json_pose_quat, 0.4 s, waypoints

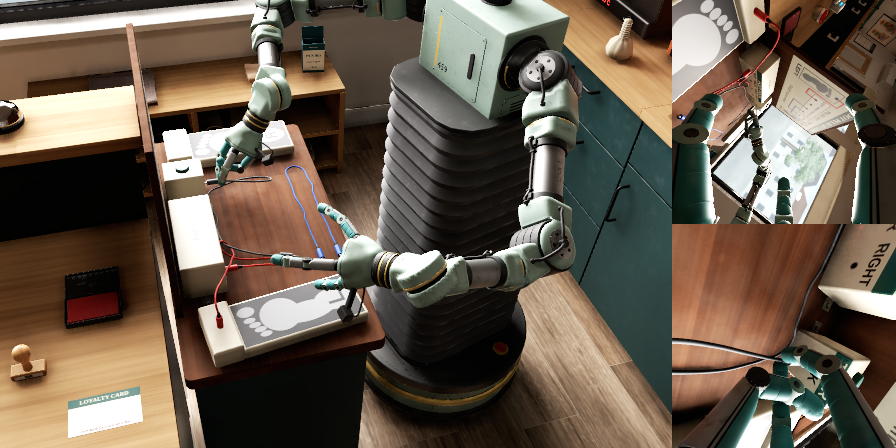R 606 -191 42, 59 2 -81, 77 -31 56, 15, tips 0 28 99, 9 0 146, -9 0 146. L 629 285 231, 44 -85 -28, 86 30 42, 142, tips 0 82 147, 71 -41 147, -71 -41 147. Base. Camera 1048 1058 1122, -38 -62 -68, -87 50 3
{"right": {"position": [0.606, -0.191, 0.042], "rotation": [0.173, 0.768, 0.559, 0.259], "gripper": 0.015, "thumb": [0.000, 0.028, 0.099], "index": [0.009, 0.000, 0.146], "middle": [-0.009, 0.000, 0.146]}, "left": {"position": [0.629, 0.285, 0.231], "rotation": [0.568, 0.561, 0.572, -0.188], "gripper": 0.142, "thumb": [0.000, 0.082, 0.147], "index": [0.071, -0.041, 0.147], "middle": [-0.071, -0.041, 0.147]}, "base": [0.000, 0.000, 0.000]}

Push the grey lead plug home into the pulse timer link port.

{"right": {"position": [0.613, -0.193, 0.043], "rotation": [0.176, 0.768, 0.558, 0.259], "gripper": 0.027, "thumb": [0.000, 0.028, 0.101], "index": [0.010, 0.017, 0.148], "middle": [-0.007, 0.015, 0.148]}, "left": {"position": [0.630, 0.285, 0.231], "rotation": [0.568, 0.560, 0.573, -0.189]}}
